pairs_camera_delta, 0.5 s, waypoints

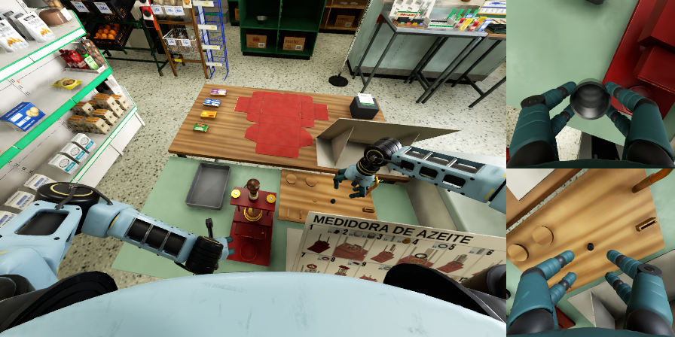R 364 75 660, 0 55 83, 78 53 -35, 44, tips 18 -30 131, 19 30 131, -19 30 131, -19 -30 131. L -122 279 592, -6 36 93, 97 -18 13, 37, tips 19 26 130, 19 -27 131, -19 -27 131, -19 27 131. Base. Camera 729, 0 -55 -84

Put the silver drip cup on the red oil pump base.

R: position x=+0 y=+0 z=+0 grip=-1 thumb thumb_x=+0 thumb_y=+0 thumb_z=+0 index index_x=+0 index_y=+0 index_z=+0 middle middle_x=+0 middle_y=+0 middle_z=+0 ring ring_x=+0 ring_y=+0 ring_z=+0 | L: position x=+96 y=+16 z=+16 rotation rx=-0.4 ry=+11.2 rz=+16.2 grip=-14 thumb thumb_x=+0 thumb_y=-11 thumb_z=-3 index index_x=+0 index_y=+19 index_z=-5 middle middle_x=+0 middle_y=+19 middle_z=-5 ring ring_x=+0 ring_y=-18 ring_z=-5 | base forward=+0 left=+0 turn_left=+0.0
